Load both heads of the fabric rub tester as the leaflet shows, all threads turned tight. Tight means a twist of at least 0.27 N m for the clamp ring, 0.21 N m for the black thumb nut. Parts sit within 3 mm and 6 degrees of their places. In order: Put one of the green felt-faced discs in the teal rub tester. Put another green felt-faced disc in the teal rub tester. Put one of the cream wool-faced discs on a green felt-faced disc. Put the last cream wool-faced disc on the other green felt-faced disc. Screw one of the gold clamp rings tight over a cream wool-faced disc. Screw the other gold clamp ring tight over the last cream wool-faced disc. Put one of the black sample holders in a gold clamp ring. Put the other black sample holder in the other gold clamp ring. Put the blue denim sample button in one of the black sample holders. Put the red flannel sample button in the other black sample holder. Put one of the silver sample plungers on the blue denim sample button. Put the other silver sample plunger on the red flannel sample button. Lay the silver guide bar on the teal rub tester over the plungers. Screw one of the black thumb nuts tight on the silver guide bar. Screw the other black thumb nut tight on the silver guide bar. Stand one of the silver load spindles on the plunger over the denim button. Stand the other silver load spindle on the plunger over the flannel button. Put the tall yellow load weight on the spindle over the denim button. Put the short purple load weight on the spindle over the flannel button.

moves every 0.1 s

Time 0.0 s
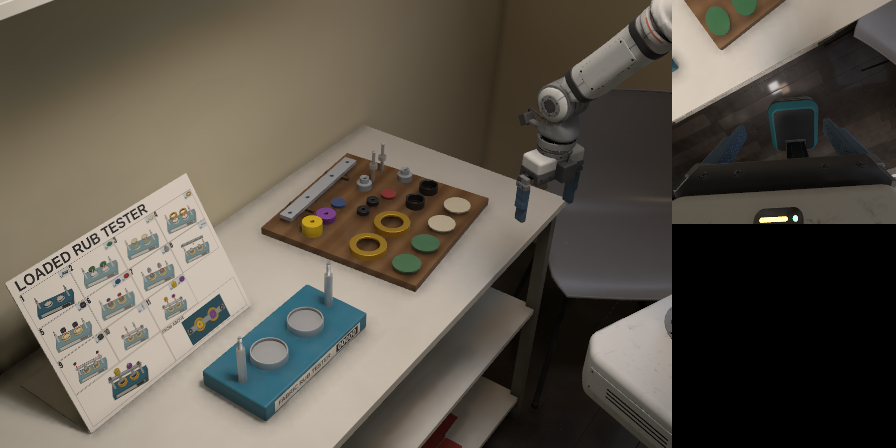C535 R600739600500600500584500554110e644615551

hold
B503500503
B509500509
B518500520
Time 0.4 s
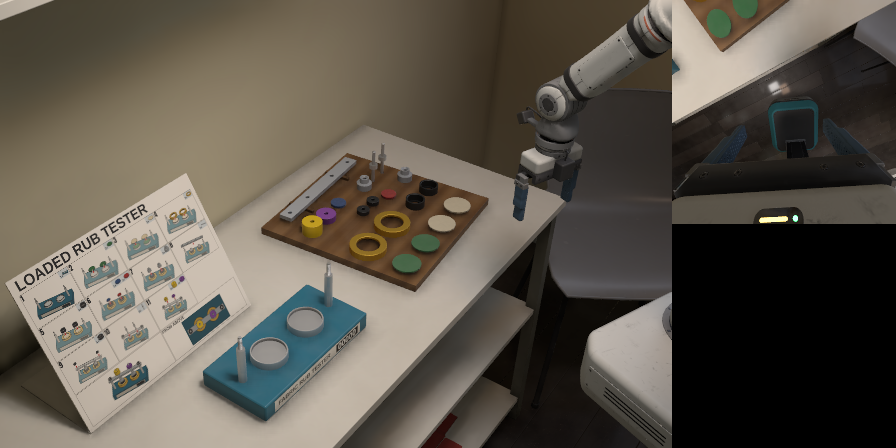C535 R600739601500600500584500554110e643615553

B527501533
B536501545
R499500500 B543502555
B548503563
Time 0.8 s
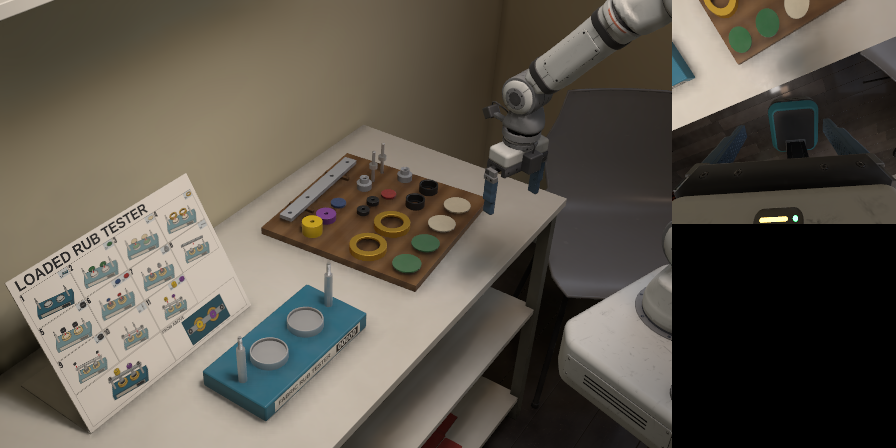C535 R583739608500600500579500561110e633615561

B551504568
R500500499 B552505571
B551506568
B547506564
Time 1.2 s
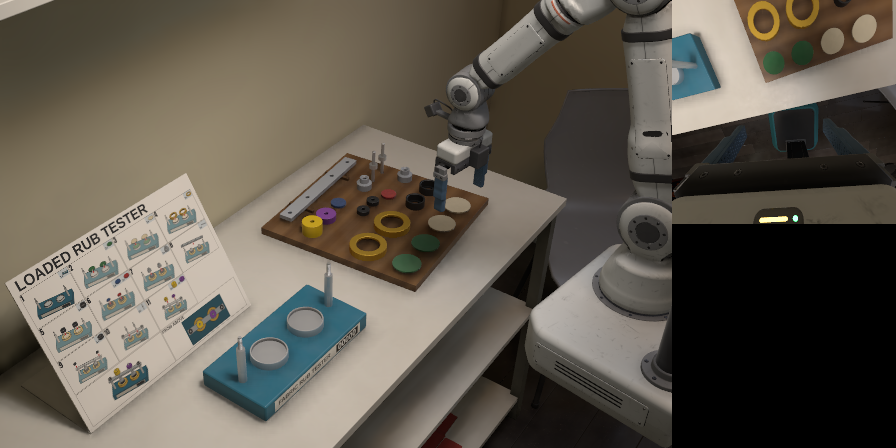C535 R558739610500600499568500573110e615615573

B542507556
B535509542
B527509527
B518511511
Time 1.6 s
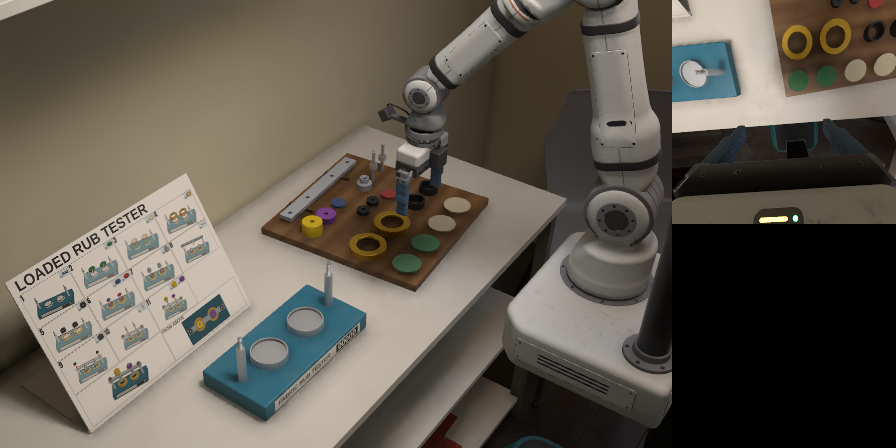C535 R541739608500600500558500582110e600615579

R501500501 B508512498
hold
hold
R501499499
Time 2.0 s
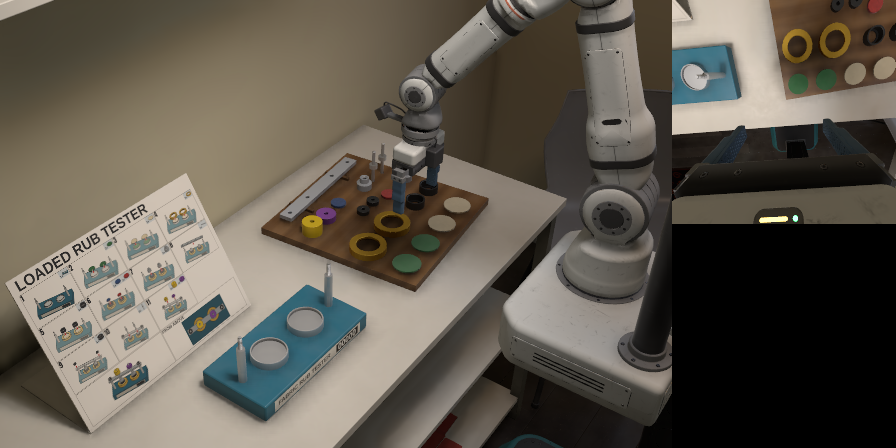C535 R540739610500600500558500581110e598615581

hold
hold
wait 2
R500502501500497500500 B500500500
R500505502500494500463
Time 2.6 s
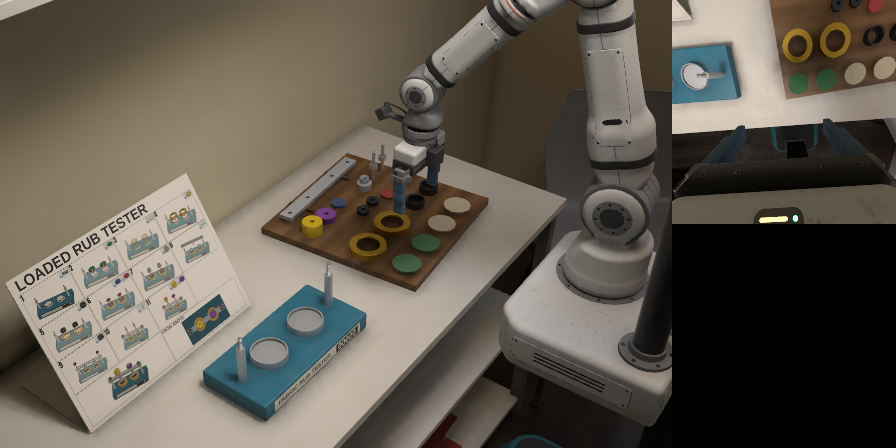C535 R540739610500600500557500582110e599615580

R500509504500489500500
R500511505501485500500
R500513506501482500500
R500514506500482500500
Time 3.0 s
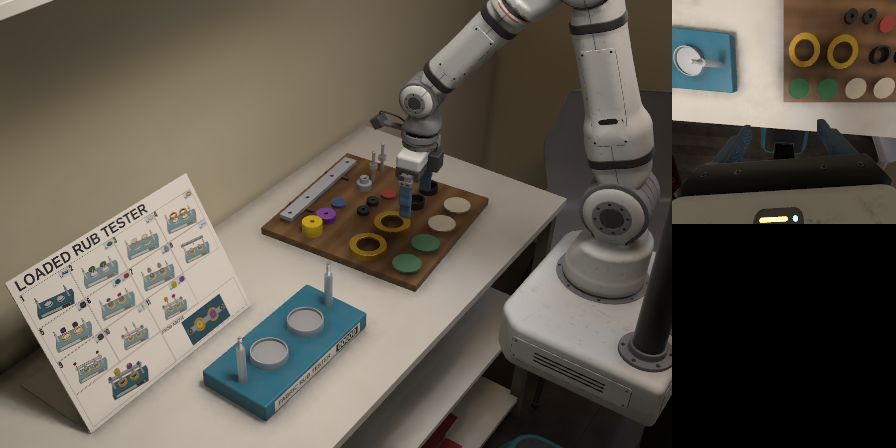C535 R540744612500600500540500592089e595616583

R500514506500481500500
R500514506500481500500
R500514506500481500500
R500515506500481500500
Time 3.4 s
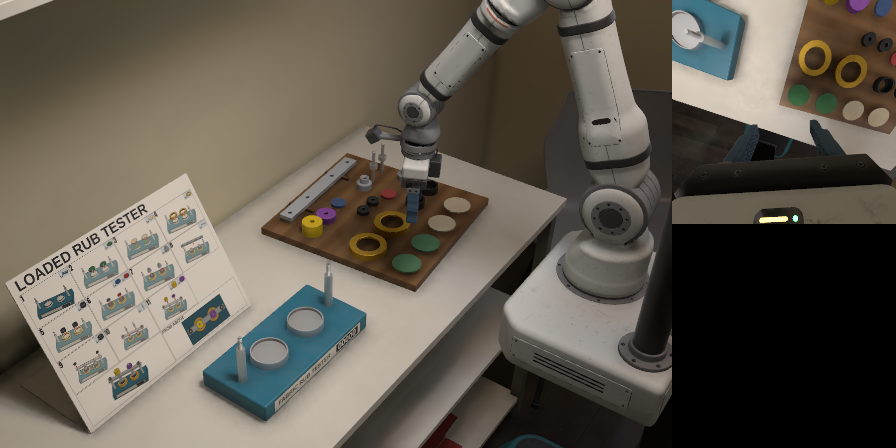C535 R540750614500600500514500599073e590618586

R500515506500481500500
R500514506500481500500
R500514506500481500500
R500514506500481500500
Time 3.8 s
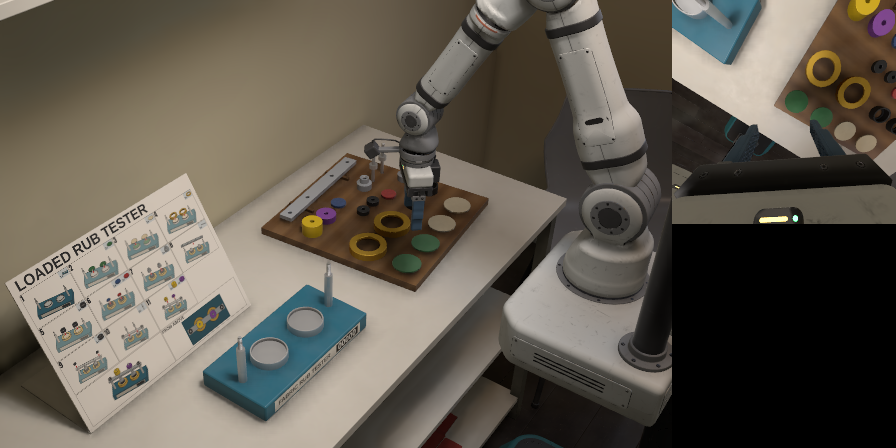C535 R540756617500600500486500599073e586621590

R499514506500481500500
R500514506500481500500
R500515507501481501500
R500515507500481500500
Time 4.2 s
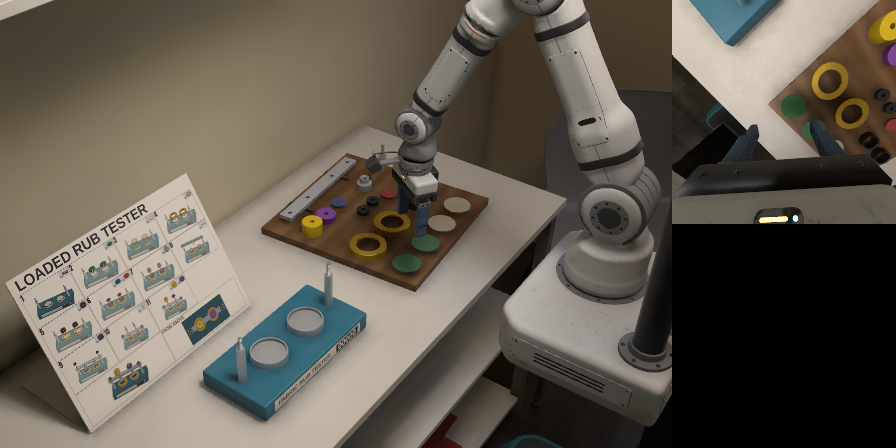C535 R540762619500600500460500592073e581624594

R500514506500481500500
R500514506500481500500
R500514506501481500500
R500514506500481500500
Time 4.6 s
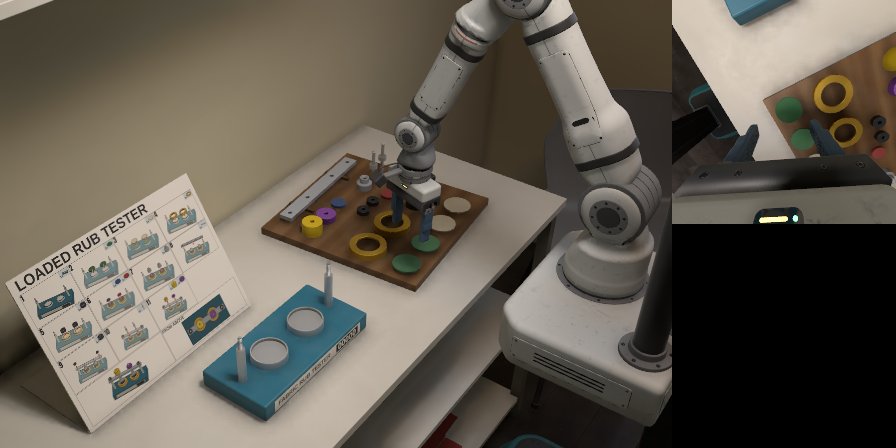C535 R540768622500600500436500577073e577627598

R500515506500482500500
R500516505500483500500
R500518504500488500500
R500519502500493500500
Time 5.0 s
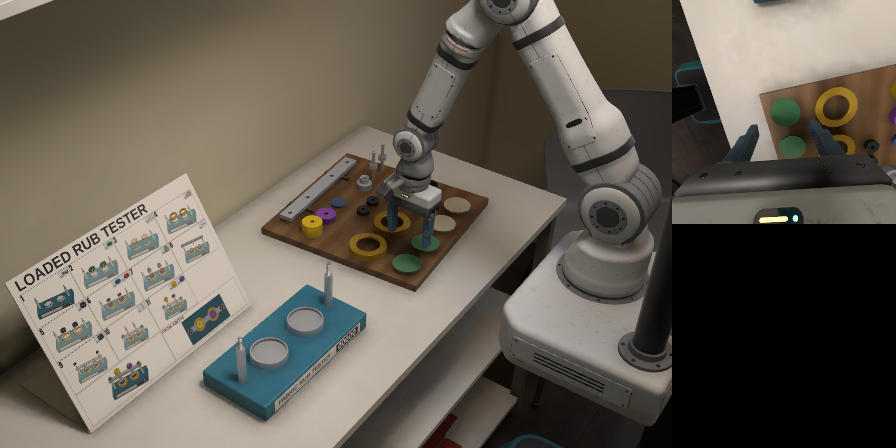C535 R540774624500600500420500560073e572632602

R500513501
hold
hold
hold
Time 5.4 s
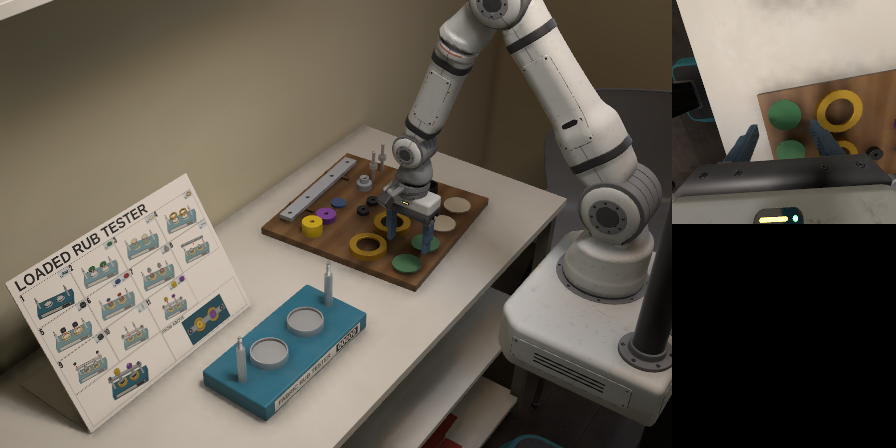C535 R540778624500600500419500559073e570634604

hold
R500511500
R500522501
R500528501
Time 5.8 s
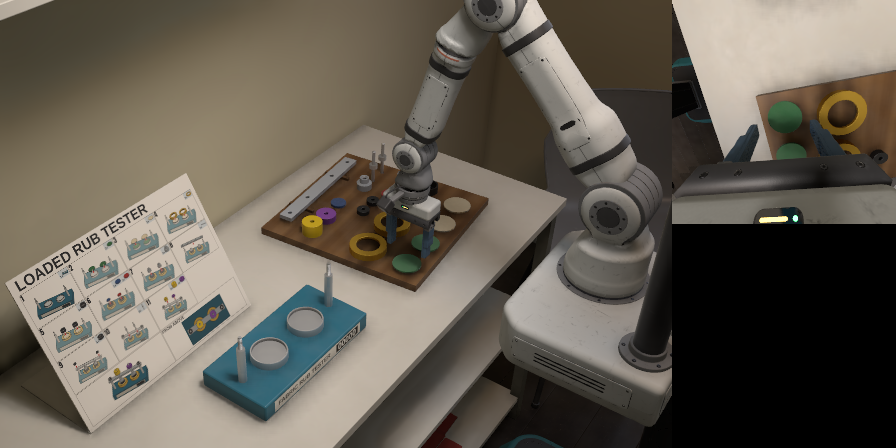C535 R540782624500600500419500559073e567637606

R500525501
R501518500
R500512500
R500506500
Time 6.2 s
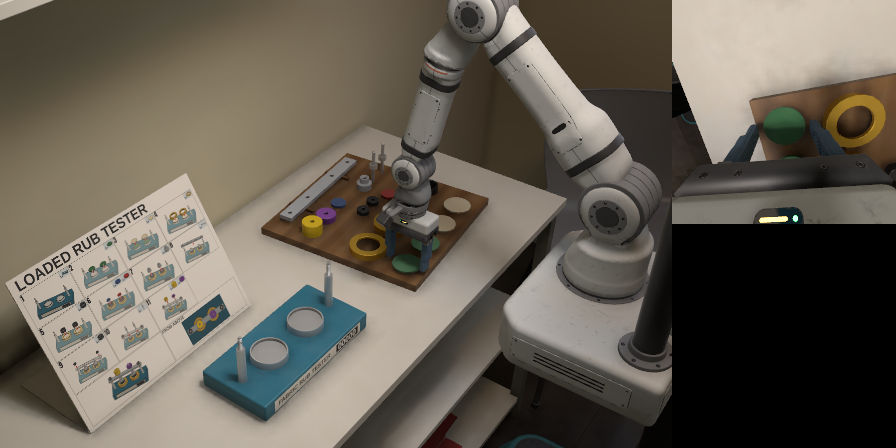C535 R540790625500600500419501559073e562643610

R500502500
hold
R500500500500500501479
hold
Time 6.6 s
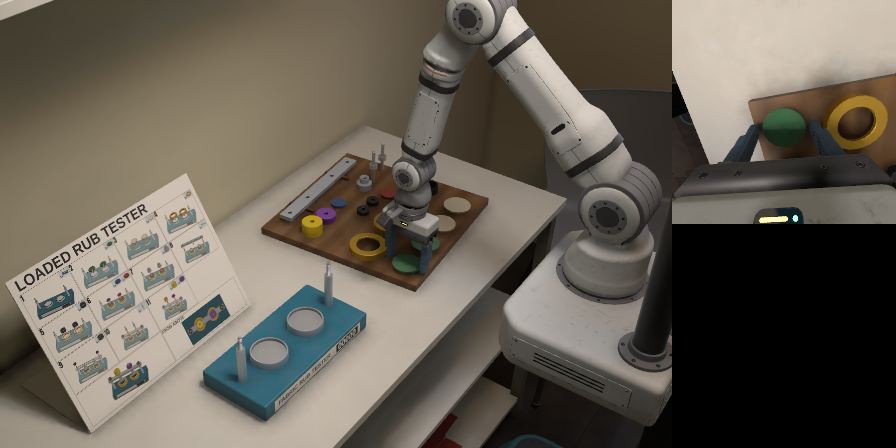C535 R540791625500600500419500559070e562644610

R501500500500500500500
hold
hold
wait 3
R500492500
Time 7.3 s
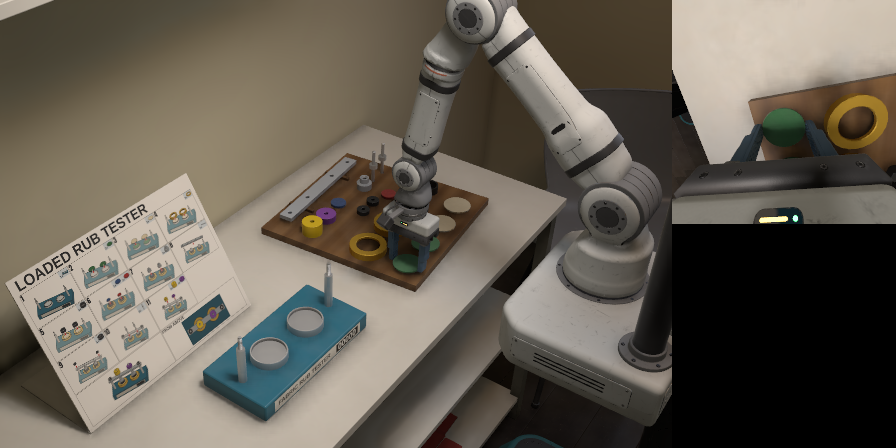C535 R540791625500600500419500559060e562644610

R500482500
R500467500
R499457498
R494451494
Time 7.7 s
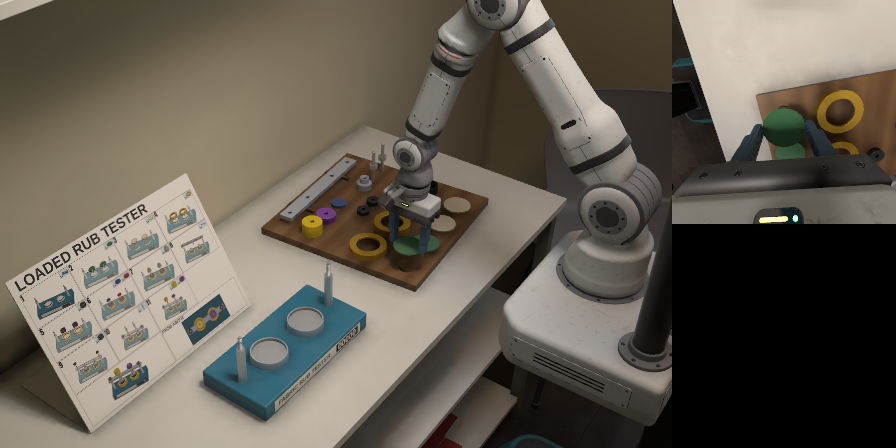C535 R539777624500600500419500559060e569635605

R488452487
R478463476
R470476467
R464487461
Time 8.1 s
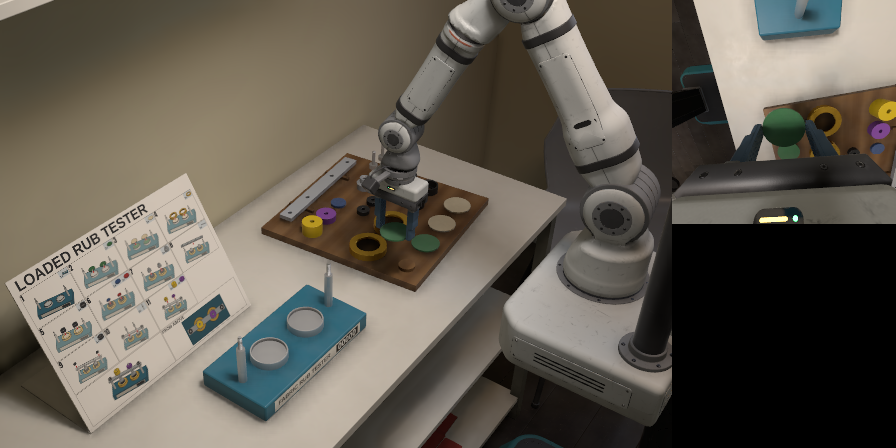C535 R532764616500600500419500559060e575627593

R462491460
R463493459
R463493460
R462493460
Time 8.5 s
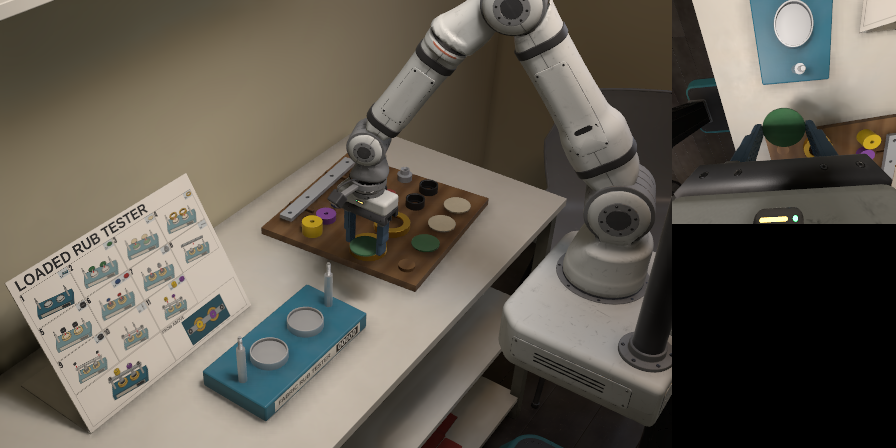C535 R515760597500600500419500559060e570627583

R463493460
R463493459
R463492459
R463493459
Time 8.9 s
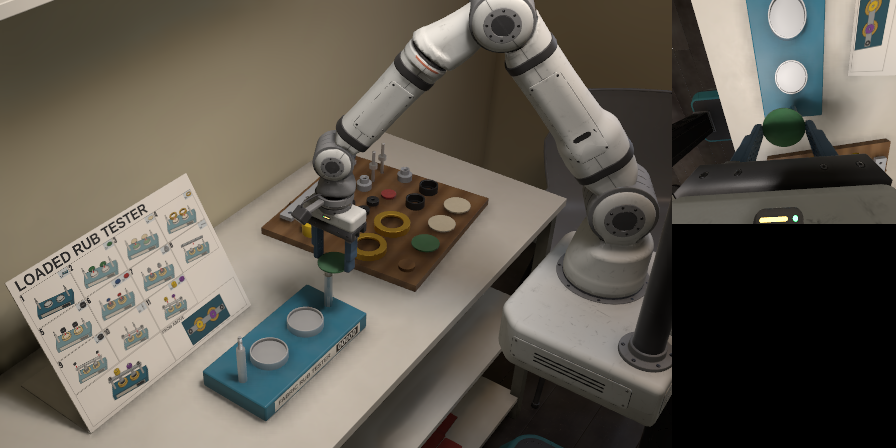C535 R499757580500600500419500559060e564631575

R462493460
R463493460
R463493460
R463496460
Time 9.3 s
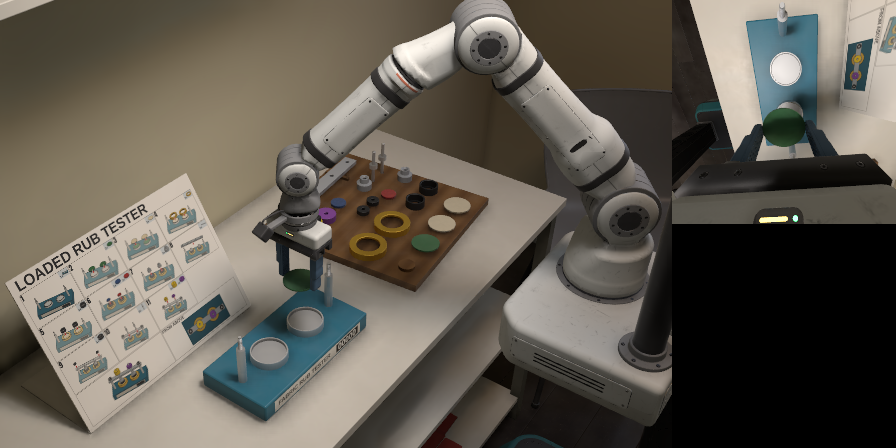C535 R484754563500600500419500559060e557636567

R464503461
R470519467
R478535475
R487545486
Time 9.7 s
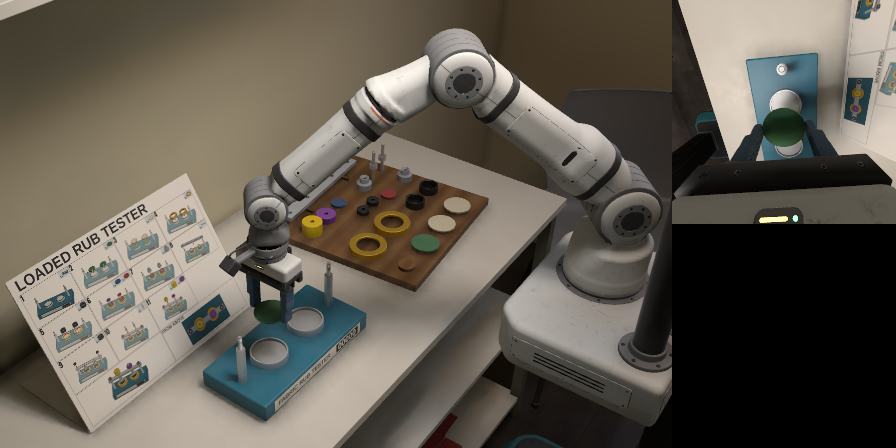C535 R474761551501600500419500558060e547646560

R495547495
R500540500
R501529501
R500514500
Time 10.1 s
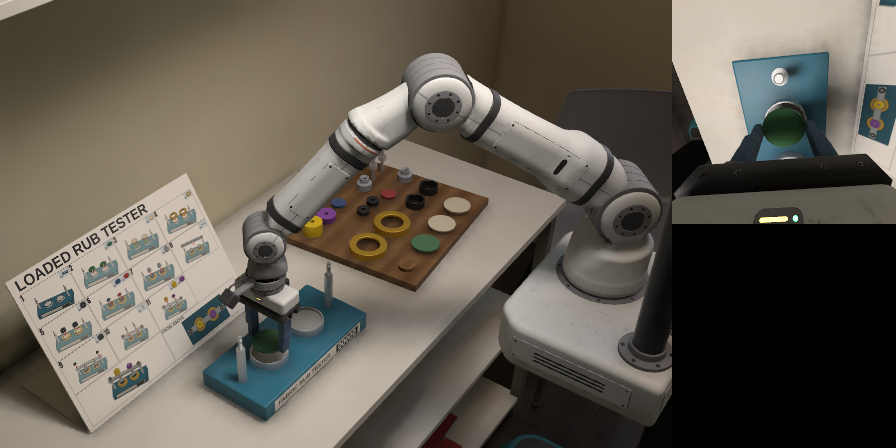C535 R472778550500600500419500559060e540656558

R500504500
hold
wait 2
R500506502
R500511503
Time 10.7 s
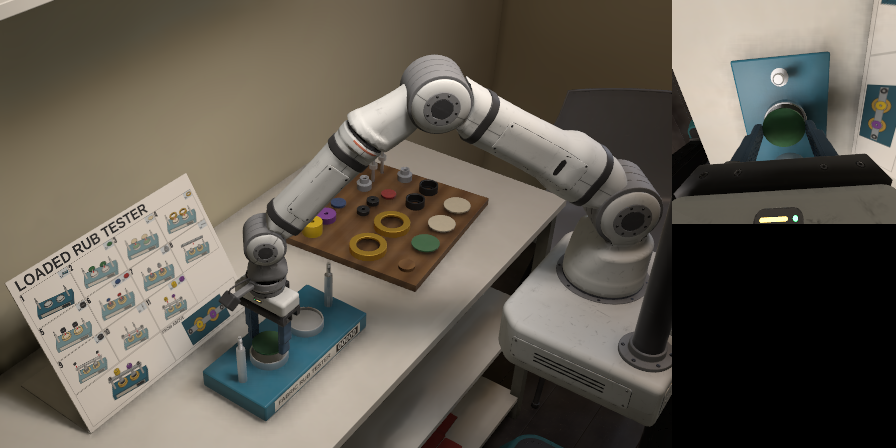C535 R472779550500600500419500559060e539657558

R500513502
R500509500
R500505500
R500503500
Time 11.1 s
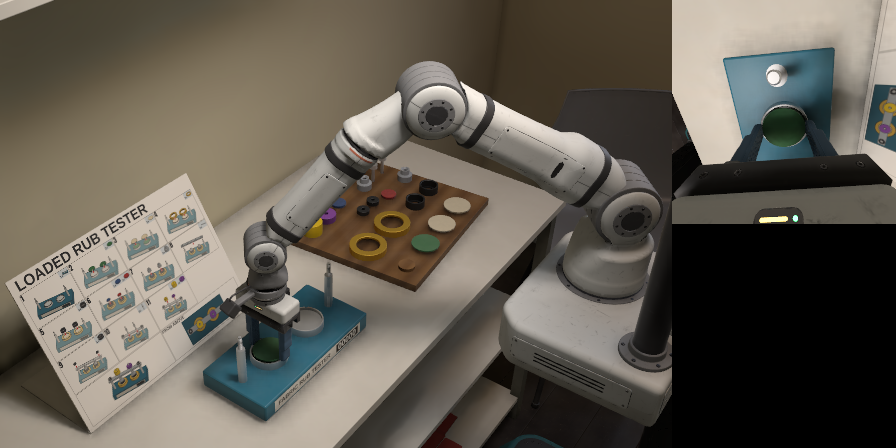C535 R472783551500600500419500559060e537659558

hold
hold
R500500500500500500510
hold
hold
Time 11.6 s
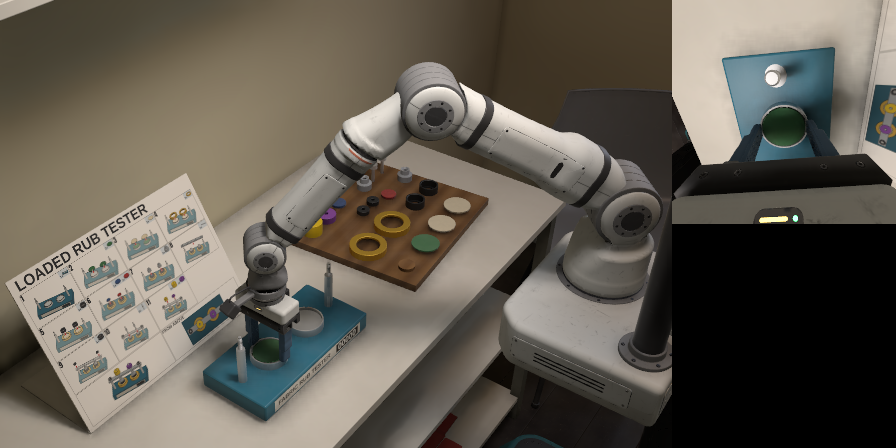C535 R472784551500600500419500559067e537660558

hold
hold
hold
R502492502
R506485506
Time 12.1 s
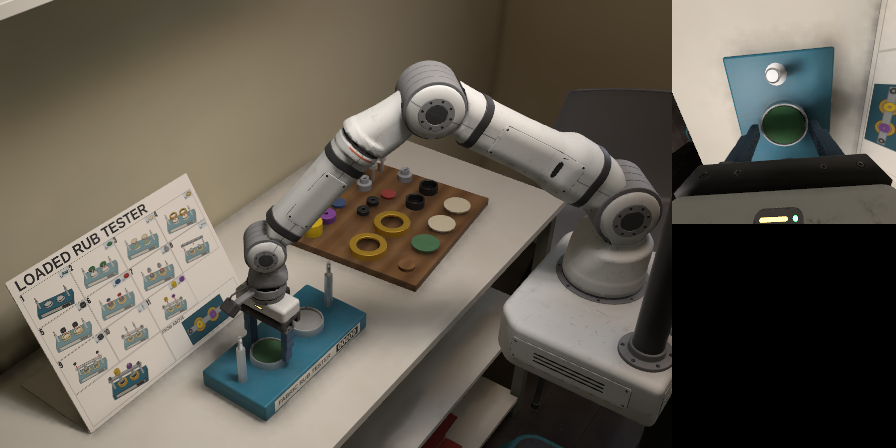C535 R472783551500600500419500559070e538659559

R517487519500500500503
R529494533
R536498542
R538498544
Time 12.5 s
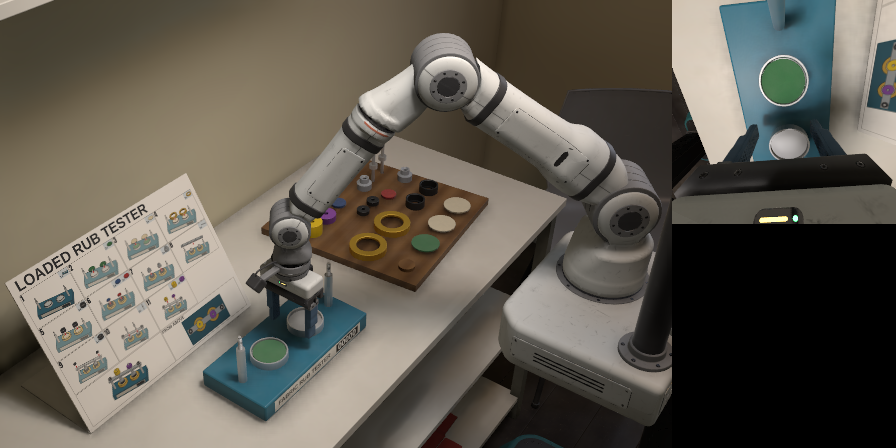C535 R484779565500600500419500559073e543651565

R539498544
R539499544
R539498545501500500500
R539498545
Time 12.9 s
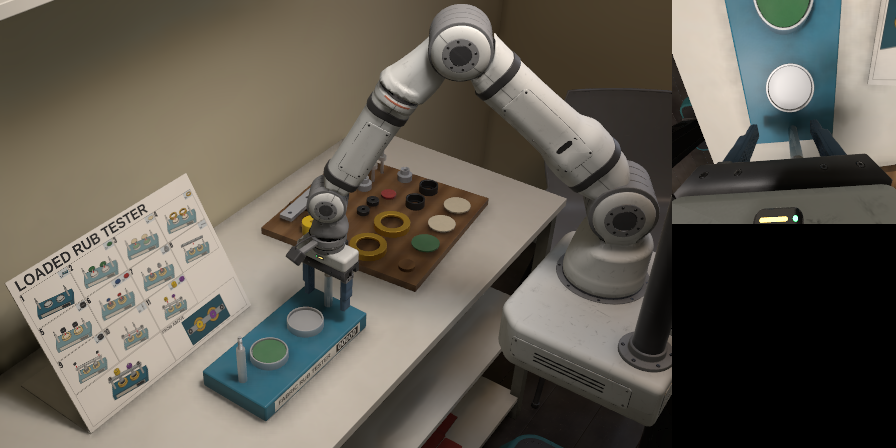C535 R500779583500600500419500559073e549643576

R539498544
R539499544
R539499545
R539499545
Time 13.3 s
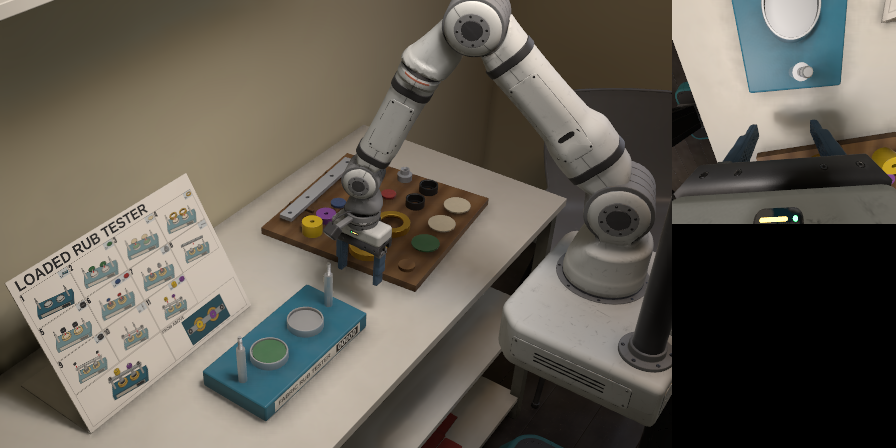C535 R516778602500600500419500559073e557638587

R539498545
R539498544
R539498544
R539498545
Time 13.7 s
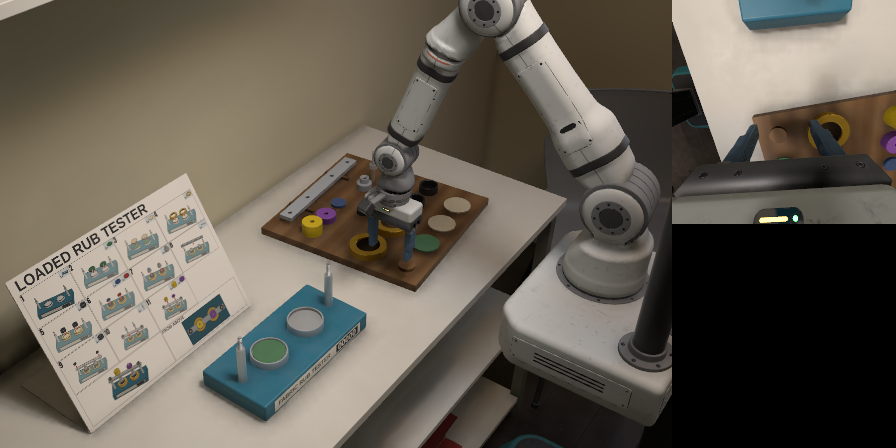C535 R532778620499600500419500559073e565635599

R539499545
R539500544
R537504542
R532510538
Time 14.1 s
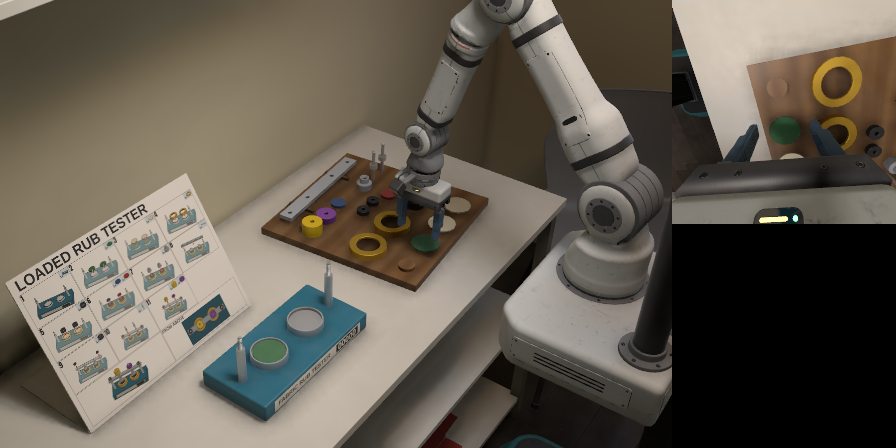C535 R547779638499600500419500559073e574635611

R521518525
R509522511
R502515502
hold
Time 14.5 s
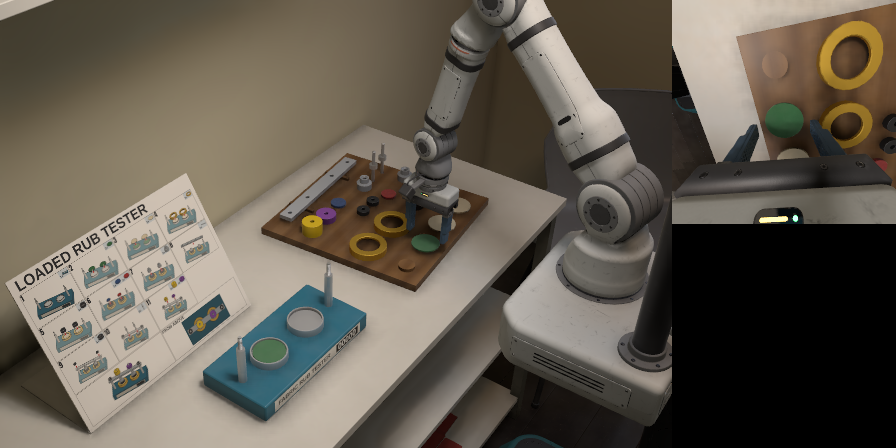C535 R551785643500600500419500559073e574640619

R500500499
hold
hold
hold
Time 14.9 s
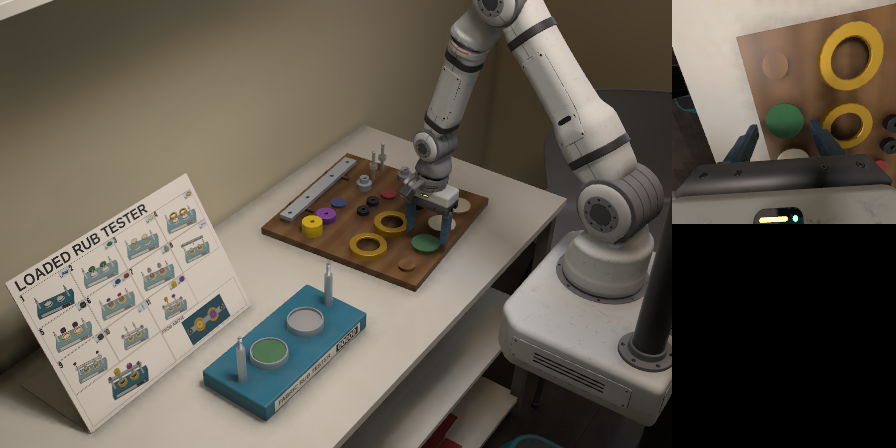C535 R551785643500600500419500559073e574640619

R499507500
R498513500
R499514500
R500510500
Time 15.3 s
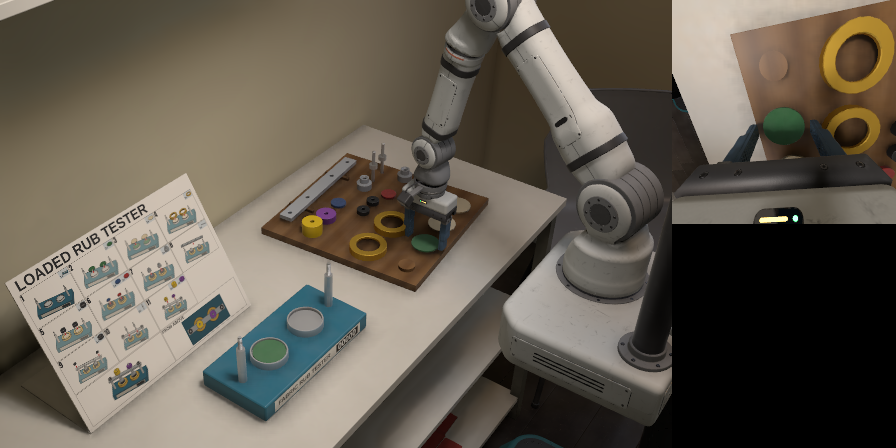C535 R551790643500600500419500559073e572643621

R500505500
R500503500
hold
R500500500
R500499500500500500478
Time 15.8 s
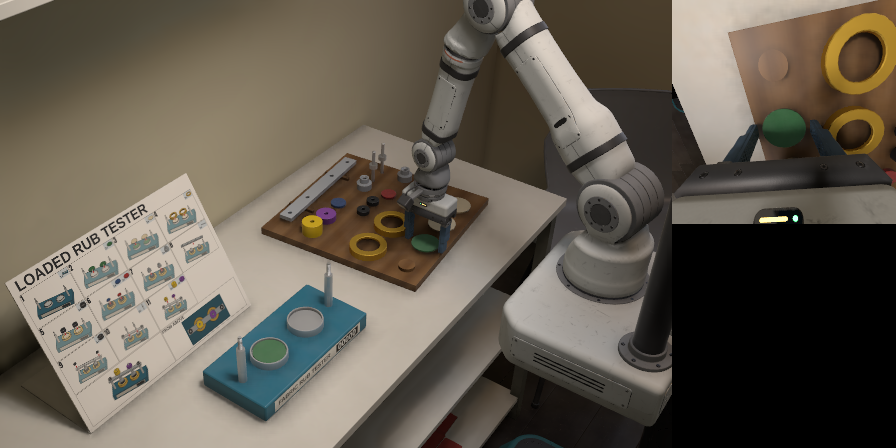C535 R551791643500600500419500559073e571644622

hold
hold
hold
hold
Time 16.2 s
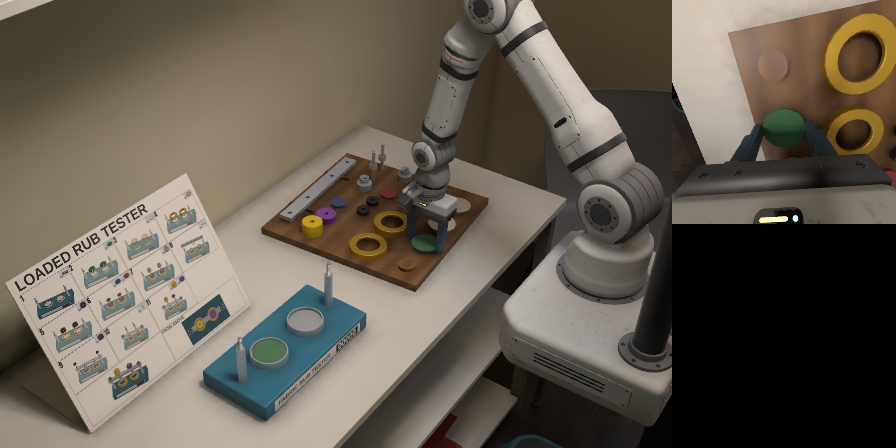C535 R551791643500600500419500559061e571644622

hold
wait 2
R499492499
R496485496
R487480486
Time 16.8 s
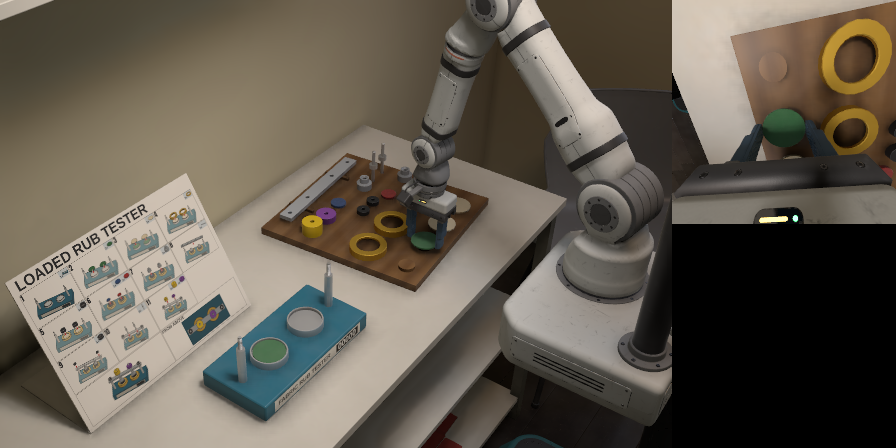C535 R550788642500600500419500559060e572642620

R477480474
R470479466
R467478463
R466477463
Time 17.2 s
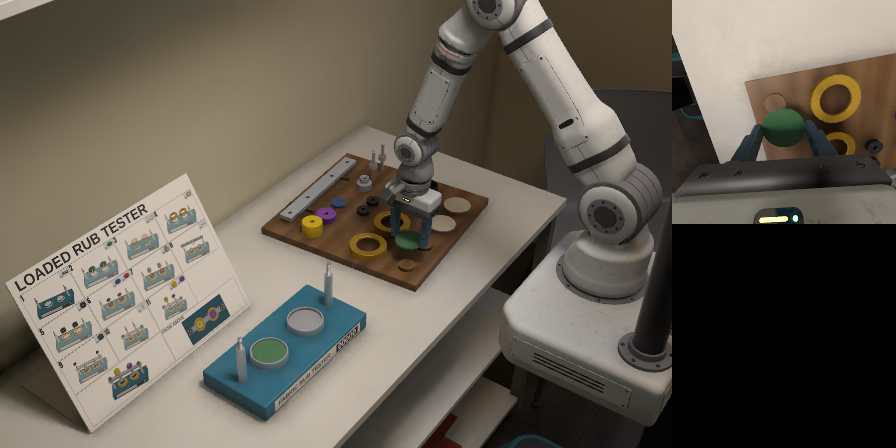C535 R539780630500600501419500559060e569636607

R466477463
R467477463
R466477463
R466478462
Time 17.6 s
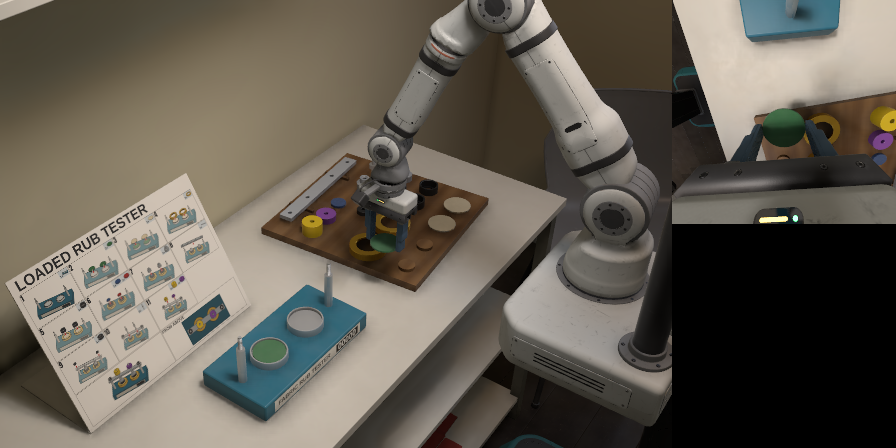C535 R525770614500600501419500559060e568632594

R466478462
R467478463
R466477464
R466478463
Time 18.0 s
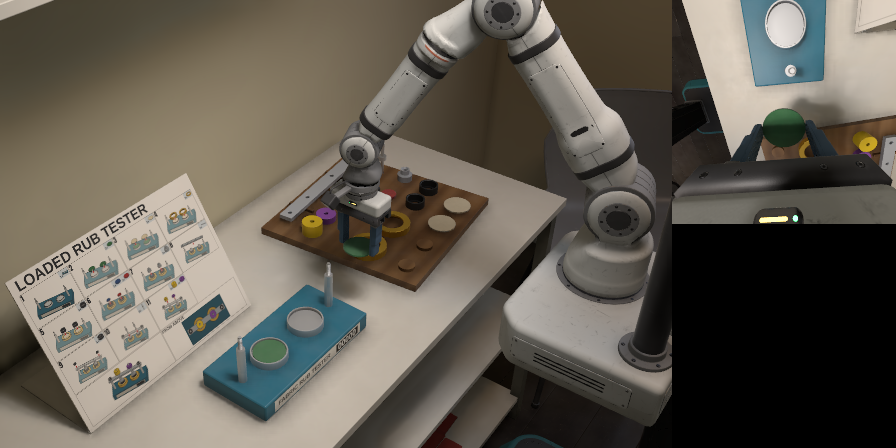C535 R512761599500600501419500559060e567629583

R466478463
R467478463
R467480463
R466490463
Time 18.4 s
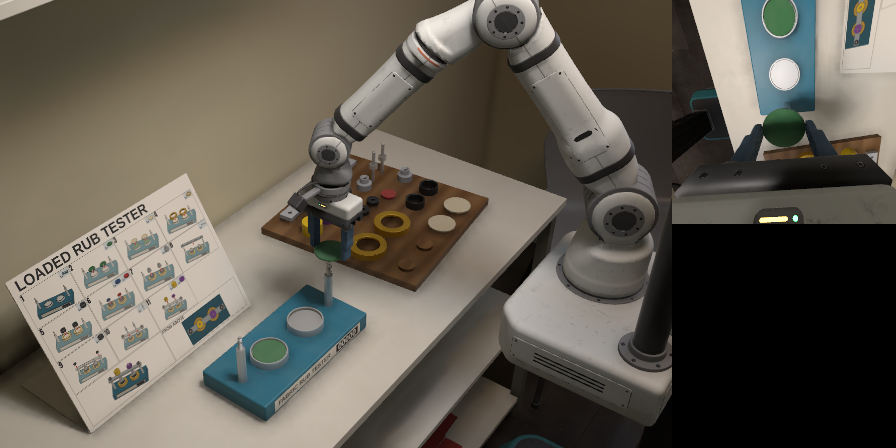C535 R498752583500600501419500559060e565630575

R468504465
R477525475
R489543487
R497552496
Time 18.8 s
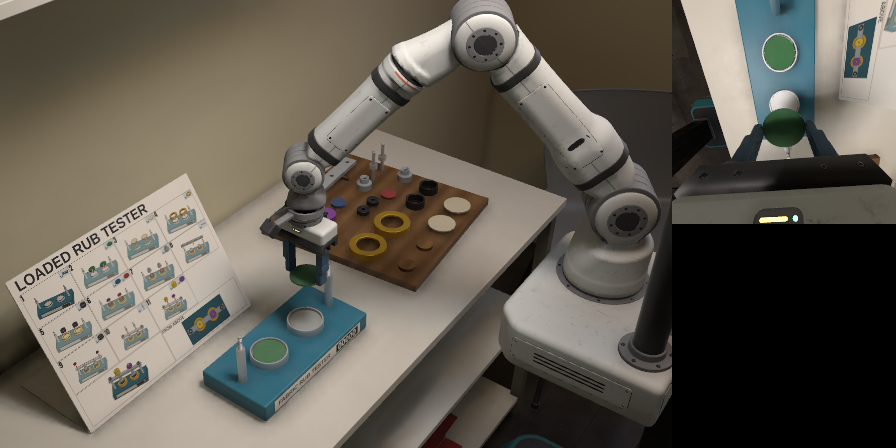C535 R488760572500600500419500559060e555638570

R500550499
R500539500
R501527500
R501514501
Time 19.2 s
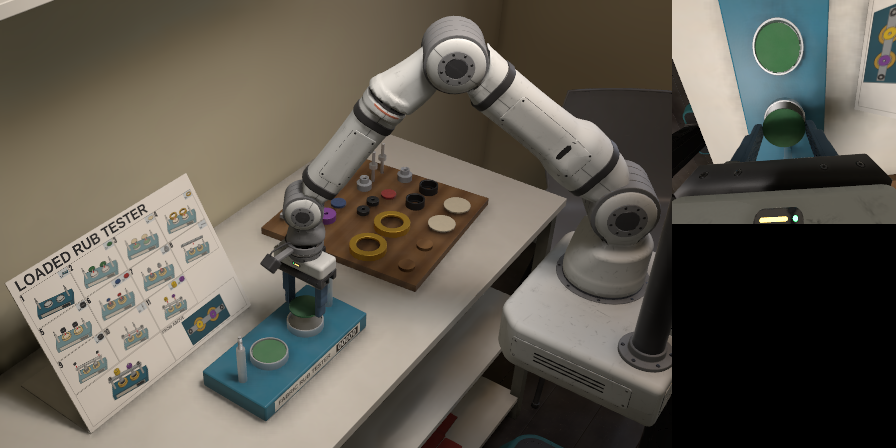C535 R488777572500600500419500559060e546646570

hold
R500500500
hold
hold
hold
